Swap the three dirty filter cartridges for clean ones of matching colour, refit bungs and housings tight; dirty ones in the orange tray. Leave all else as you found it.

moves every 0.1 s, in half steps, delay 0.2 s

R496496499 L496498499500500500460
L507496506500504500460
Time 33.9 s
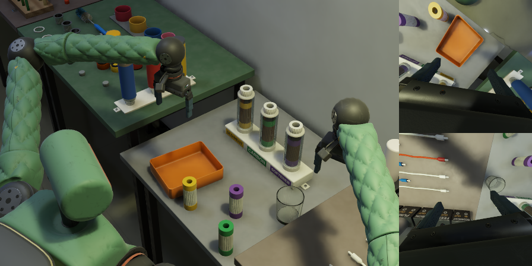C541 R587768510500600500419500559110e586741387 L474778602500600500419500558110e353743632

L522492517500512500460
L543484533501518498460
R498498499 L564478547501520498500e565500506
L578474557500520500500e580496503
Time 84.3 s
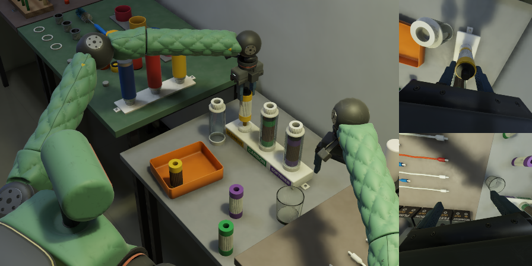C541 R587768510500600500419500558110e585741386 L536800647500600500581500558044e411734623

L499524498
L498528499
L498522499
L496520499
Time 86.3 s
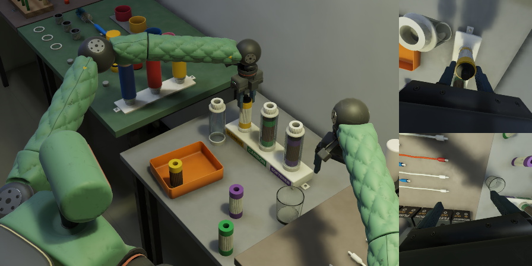C541 R587768510500600500419500558110e586741387 L536808647500600500581500558044e412739625

L497498497
L497498497
L495488496
L494474498
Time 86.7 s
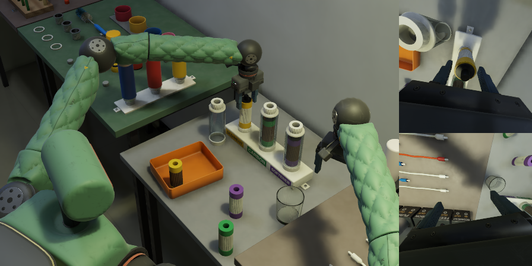C541 R587768510500600500419500558110e586741387 L536809648499600500581501558059e412738624

L494456498
L490440499
L478434496
L446450491e465476501
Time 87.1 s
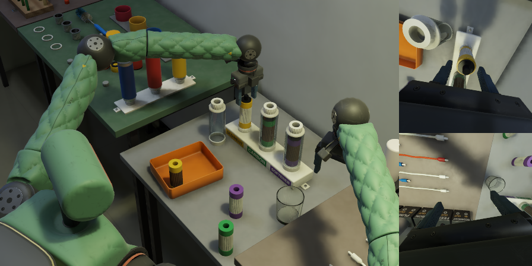C541 R587768510500600500419500558110e585741386 L536803647500600500581500558059e411736624

L414472487
L398494486
L399508484
L427518488
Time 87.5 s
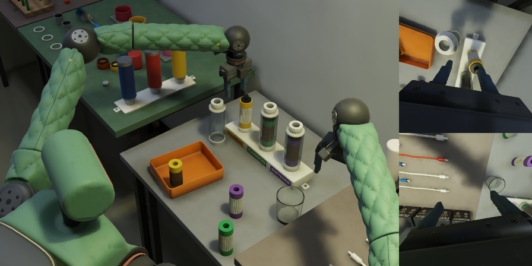C541 R587768510500600500419500558110e586741387 L523794645500600500581500558059e400730624

L457518492
L481514495
hold
L496498499
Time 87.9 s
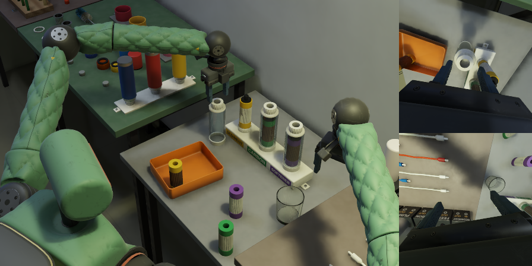C541 R587768510500600500419500559110e586741386 L510798643500600500581500558059e385729627

hold
hold
hold
L498514499
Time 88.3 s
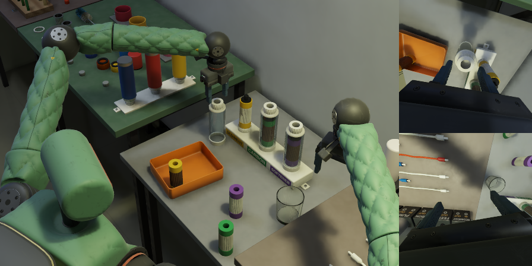C541 R587768510500600500419500558110e586741387 L510798643500600500581500558059e384730627

L500530500
L498536499
L498530499
L496518499
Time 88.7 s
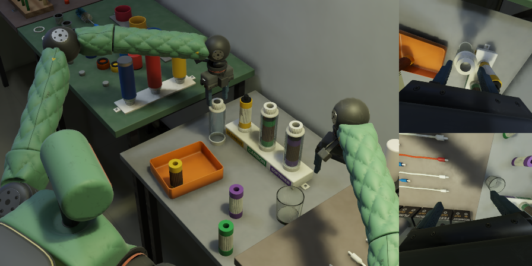C541 R587768510500600500419500558110e586741387 L510802643500600500581500558059e384731628

hold
hold
L498496499501500498470
hold
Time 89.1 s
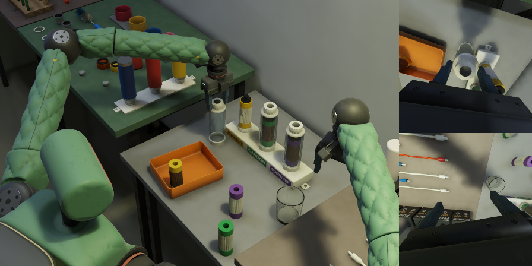C541 R587768510500600500419500558110e586741386 L510806643500600500581500558059e385733629

hold
hold
hold
hold
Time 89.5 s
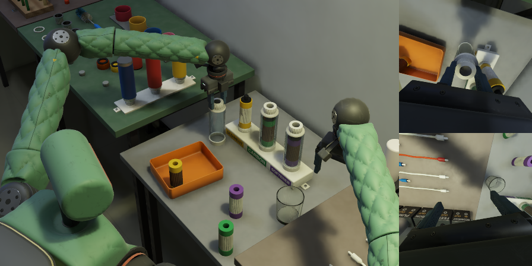C541 R587768510500600500419500558110e586741386 L510806643501600500581499558042e384733629

hold
hold
L496480499500488500500
L496460499500474500500e516480488
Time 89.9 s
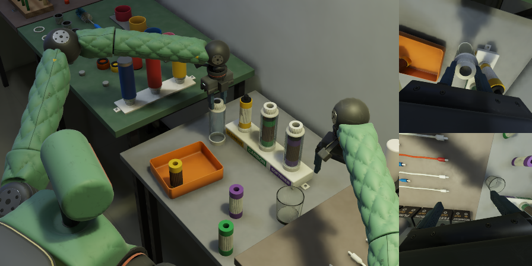C541 R587768510500600500419500558110e586741387 L510806643501600500581499558042e384733629

L498432499500468500500
L499410498500466500500
L501398498500466500500
L504396501500468500500
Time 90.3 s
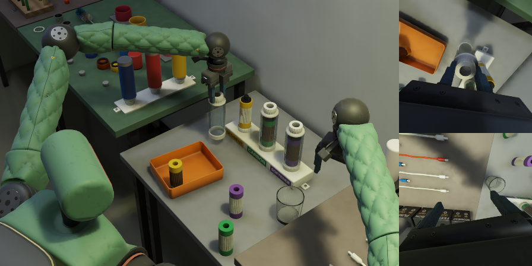C541 R587768510500600500419500558110e585741386 L510796643500600500569500572042e384728626

L508394502500468500500
L512394503500466500500
L520398503500468500500e548462470
L530400504500468500500e561464467
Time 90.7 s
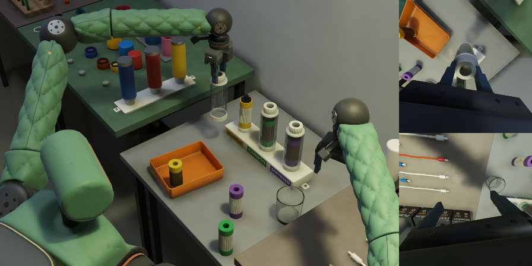C541 R587768510500600500419500558110e586741387 L512774644500600500550500587042e386719621

L546416507500466500500e579476468
L561440511500466500500
L575466515500470500500
L579484516502472499500
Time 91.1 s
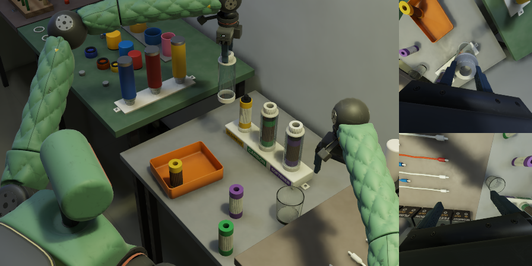C541 R587768510500600500419500558110e586741386 L520756645500600499527501596042e395710614

L557502510502482499500
L532506505
L508504502
L498500499
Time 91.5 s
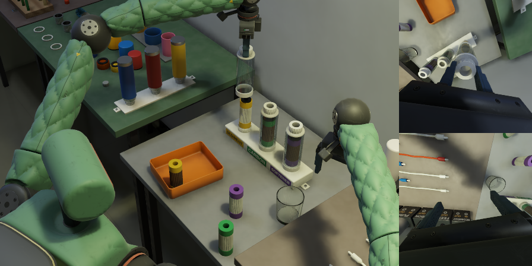C541 R587768510500600500419500558110e586741387 L535754648500600500511500599042e413711609

hold
hold
hold
hold
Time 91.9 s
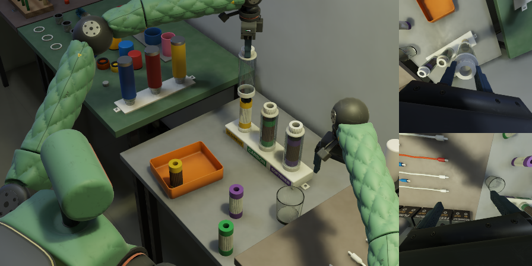C541 R587768510500600500419500558110e585741387 L536754648500600500511500599042e414712609

L496514501
L494530500
L496548501
L496556499
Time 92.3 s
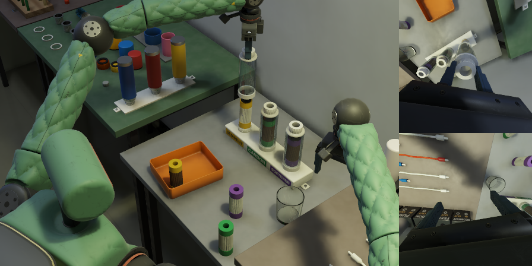C541 R587768510500600500419500558110e586741387 L536757648500600500511500599042e414712609

L497574497
L499590498
L498598499
L496588499
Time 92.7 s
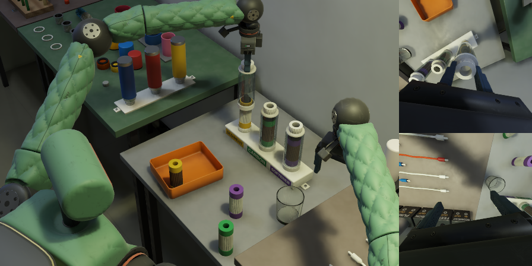C541 R587768510500600500419500558110e586741387 L536768648500600500511500599042e413716612

L496570499
L496546499e521526506
L496528499
L497520497
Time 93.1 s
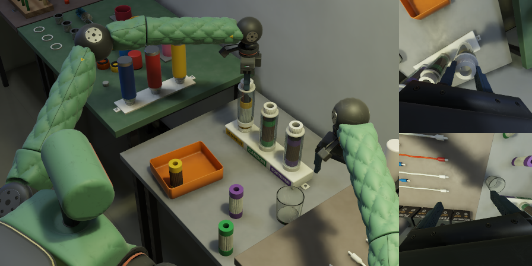C541 R587768510500600500419500558110e586741387 L536789648500600500511500599042e412723617

L496516499
L498514499
L498508501
L498506499
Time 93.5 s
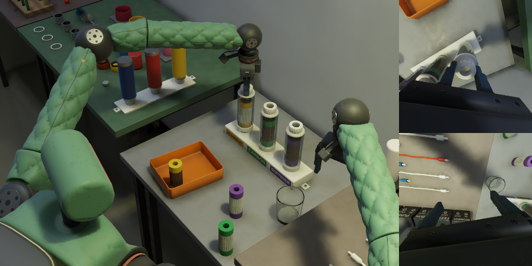C541 R587768510500600500419500558110e585741387 L536794648500600500511500599042e412724617

hold
hold
L498506499498546499500
L498506499500592500500
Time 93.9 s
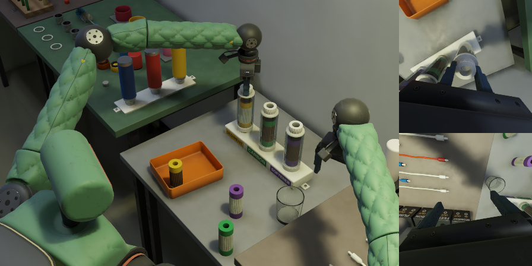C541 R587768510500600500419500558110e586741387 L536794648500600500511500599042e412725618

L498506499500612500500
L498506499500616500500
L498506499500616500500
L498504499498616499500e513540514
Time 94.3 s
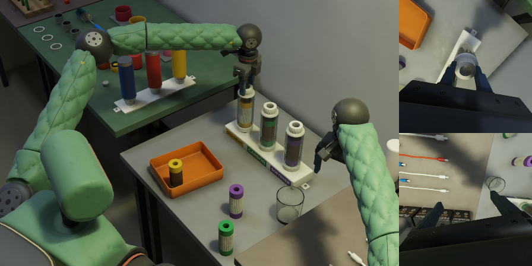C541 R587768510500600500419500558110e586741387 L536794648500600500567500575042e412729620

L498504499498616499500
L498504499498612499500
L498504499498614499500
L498504499498614499500
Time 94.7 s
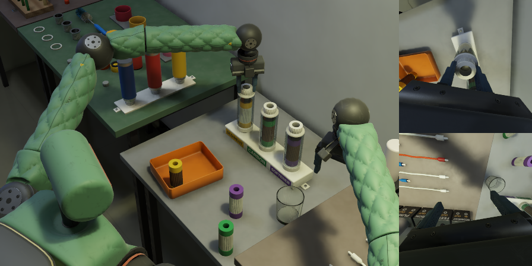C541 R587768510500600500419500558110e586741387 L536794648500600501600500500042e411735623

L498502499500616500500e516534509
L498502499500614500500
L498502499500616500500
L498502499500614500500
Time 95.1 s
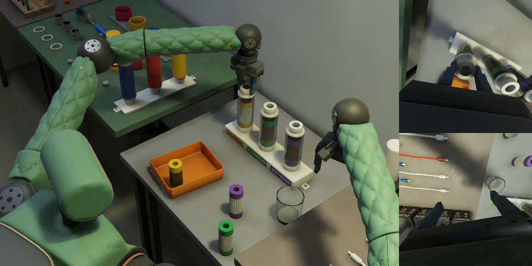C541 R587768510500600500419500558110e586741387 L536794648500600500567500426042e410740626

L498500499500616500500e520528503
L498500499500616500500
L498500499500614500500
L498500499500614500500
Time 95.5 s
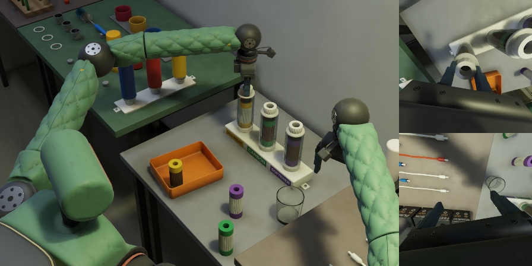C541 R587768510500600500419500558110e586741387 L536794648500600500491500400042e410745628

L499500498500612500500
L499498498501616498500e520520501
L499498498501614498500
L499498498501614498500
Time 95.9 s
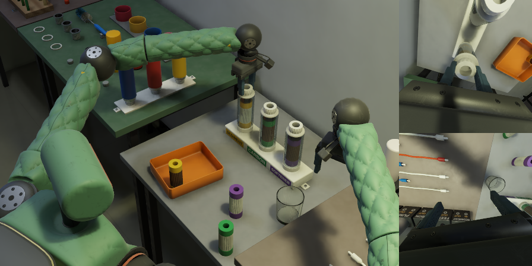C541 R587768510500600500419500558110e585741387 L536794648500600500421500439042e410750629

L499498498501614498500
L497498497501616498500
L497496497501614498500
L497496497501614498500e516520500
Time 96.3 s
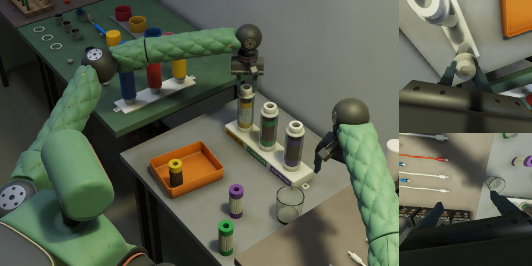C541 R587768510500600500419500558110e586741386 L536794648500600500400500507042e411752630

L497496497498614499500
L497496497498606499500
L497496497498568499500
L497496497498526499500
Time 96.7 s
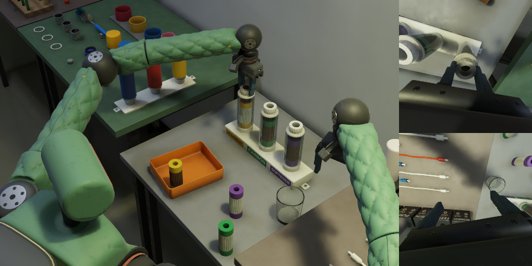C541 R587768510500600500419500558110e585741386 L536794648500600500446500584042e411755631

hold
L497496497498502499500
hold
hold
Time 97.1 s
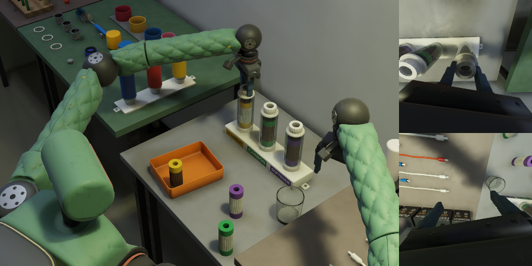C541 R587768510500600500419500558110e585741386 L536794648500600500464500593042e411757631

L496496499500500500500
hold
hold
hold
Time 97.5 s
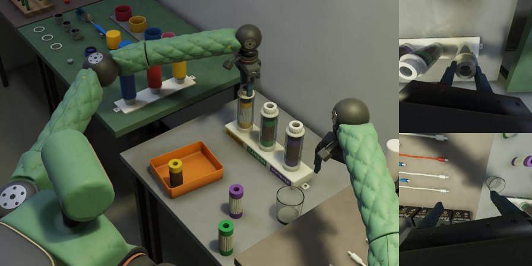C541 R587768510500600500419500558110e585741386 L536794648500600500464500593042e411757631

hold
hold
hold
hold
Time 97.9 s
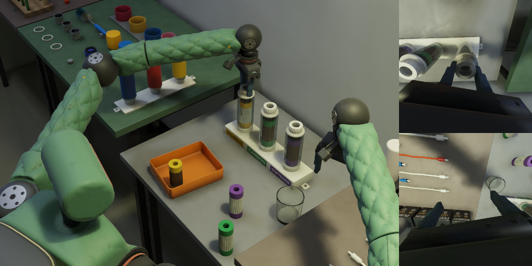C541 R587768510500600500419500558110e585741386 L536794648500600500464500593042e411757631

L496496499500500500513
hold
hold
hold
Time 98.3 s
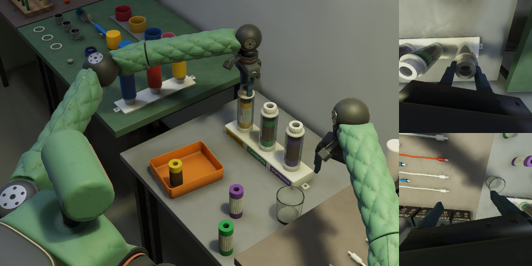C541 R587768510500600500419500558110e585741386 L536794648500600500464500593042e411757631

hold
L498498499498472499500
L496498499498426499500
L496496499500396500500
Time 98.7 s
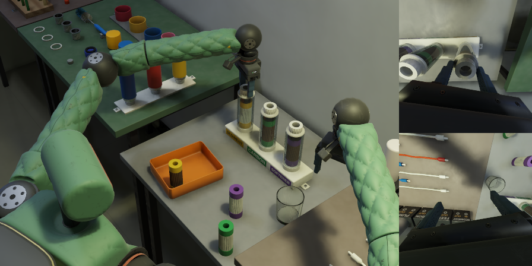C541 R587768510500600500419500558110e585741386 L536794648500600500463500593055e411757631

L496494499500388500500
L497496497500384500500e515488492
L496498499500386500500
L498496499500384500500
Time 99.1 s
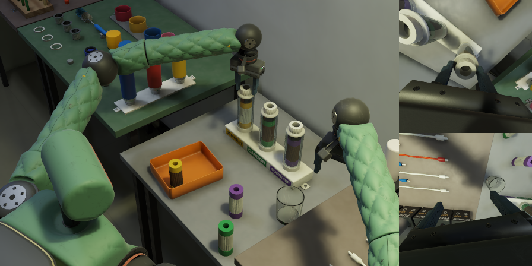C541 R587768510500600500419500558110e585741387 L536794648500600500410500543055e411756631

L498496499501386498500
L496498499501388498500
L496498501500384500500
L496498499500384500500e517486490
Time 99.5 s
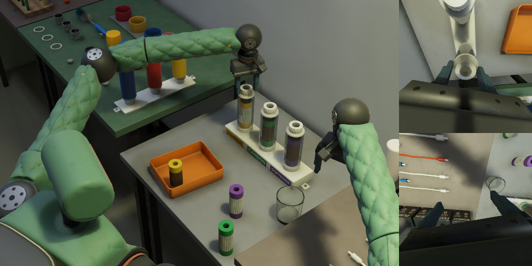C541 R587768510500600500419500558110e585741387 L536794647500600500408500462055e410752630

L498496499500384500500
L496494499500388500500
L496498499500388500500
L496498499500384500500
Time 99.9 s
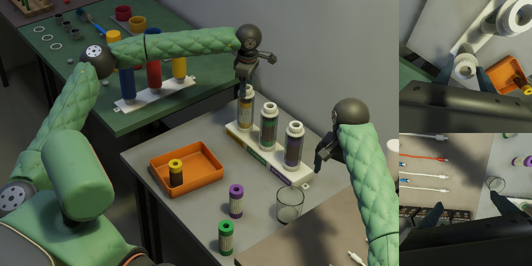C541 R587768510500600500419500558110e585741387 L536794648500600500467500406055e410748629

L498496499501384498500e517486490
L498496499501386498500
L496496499500388500500
L496498499500386500500e520486487
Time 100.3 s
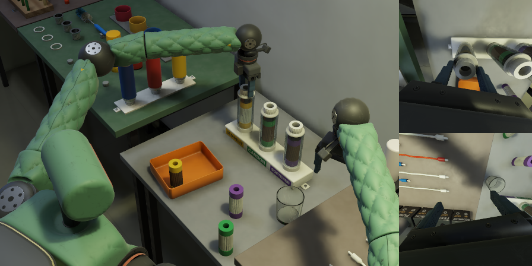C541 R587768510500600500419500558110e585741387 L536794648500600500548500412055e410744627

L498496499500386500500
L497496497500388500500
L496496499500386500500
L496496499500386500500e520484487
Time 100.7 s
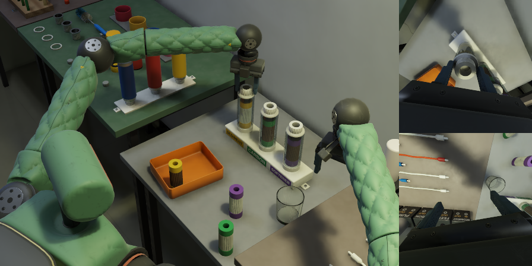C541 R587768510500600500419500558110e585741387 L536794648500600500597500477055e410739625

L496498501500388500500
L498496499501388498500
L496498499500386500500e523484484
L496496499500410500500
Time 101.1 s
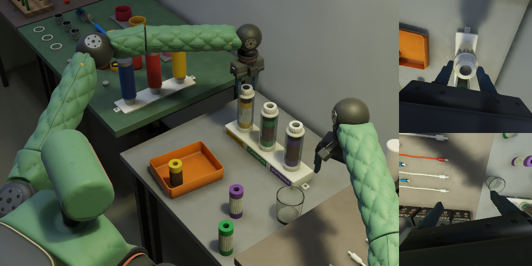C541 R587768510500600500419500558110e585741387 L536794648500600500583500556055e410734623

L496496499500452500476
L498498499500482500500
L498496499500494500500
hold
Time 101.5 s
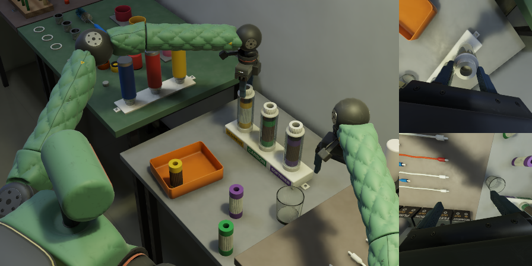C541 R587768510500600500419500558110e585741387 L536794647500600500543500590053e411729621

L496496499
hold
hold
hold
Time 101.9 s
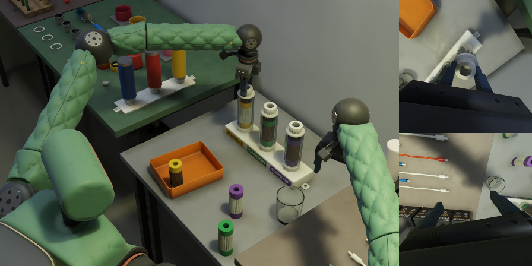C541 R587768510500600500419500558110e585741387 L536794648500600500541500591041e411729620

hold
L496496499500498500500
hold
L496496499500528500500
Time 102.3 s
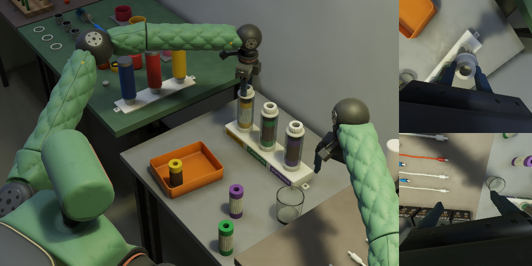C541 R587768510500600500419500558110e585741387 L536794648500600500541500591041e411729620

L496496499500570500500
L496496499500596500500
L496496499501604498500
L496496499499606498500e516534511
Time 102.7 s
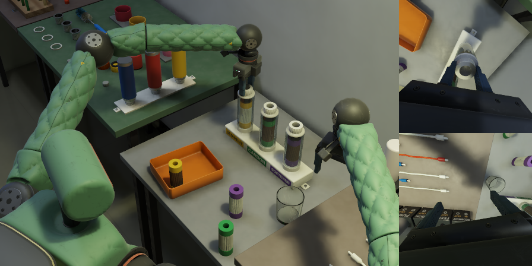C541 R587768510500600500419500558110e585741387 L536794648500600500568500573041e411731622

L496496499498608499500
L496496499500608500500
L496496499500608500500
L496496499500606500500
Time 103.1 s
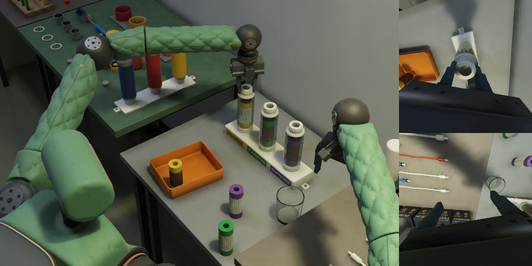C541 R587768510500600500419500558110e585741386 L536794648500600500600500503041e410736624

L498496499498606499500
L498496499498608499500e519532505
L496496499500608500500
L498496499500606500500
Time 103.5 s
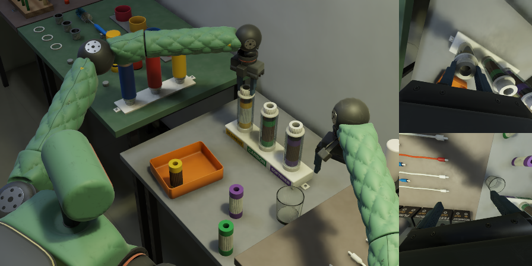C541 R587768510500600500419500558110e585741386 L536795648500600500573500432041e410742627

L498496499500606500500
L496496499500608500500e518524501
L498496499500610500500
L499496498500606500500
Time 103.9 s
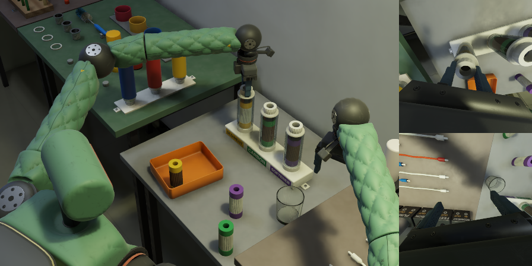C541 R587768510500600500419500558110e585741387 L536795648500600500503500400041e410746628

L497496497500606500500
L497496497500606500500
L499496498500608500500e516524500
L497496497501610498500
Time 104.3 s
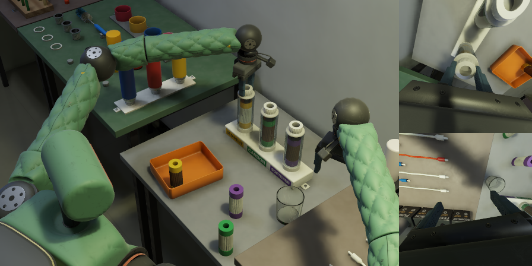C541 R587768510500600500419500558110e585741387 L536795648500600500432500427041e410750629

L497496497499608498500
L497496497500608500500e519520499
L497496497500610500500
L497496497500608500500
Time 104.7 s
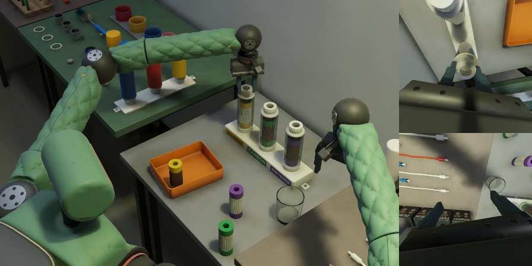C541 R587768510500600500419500558110e585741386 L536795648500600500401500487041e410754630

L497496497500608500500
L497496497500610500500
L497496497500608500500e521514498
L497496497500578500500
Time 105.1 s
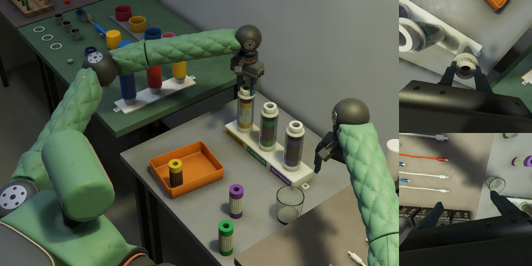C541 R587768510500600500419500558110e585741386 L536795648500600500428500570041e410756631

L497496497500538500500
L496496499500510500500
hold
L497496497500500500513
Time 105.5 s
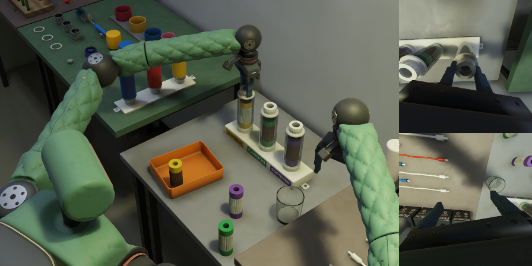C541 R587768510500600500419500558110e585741386 L536795648500600500466500594041e411758631

hold
hold
hold
hold
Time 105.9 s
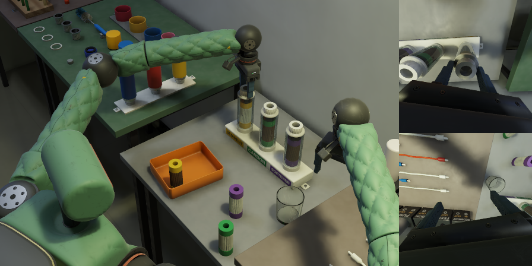C541 R587768510500600500419500558110e585741386 L536795647500600500467500594054e411758631

L498498501500470500500
L498498501500426500500
L496496499498396499500
L496496499498388499500
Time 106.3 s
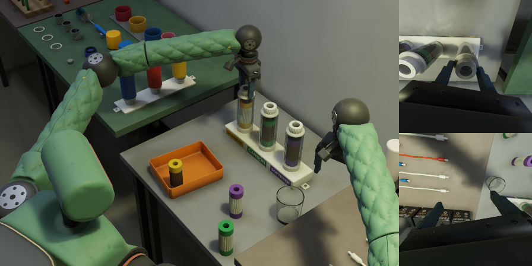C541 R587768510500600500419500558110e585741387 L536795648500600500452500588054e411757631

L496496499500386500500e512492493
L496498499500386500500
L496496499500384500500
L498498499500386500500e515492492
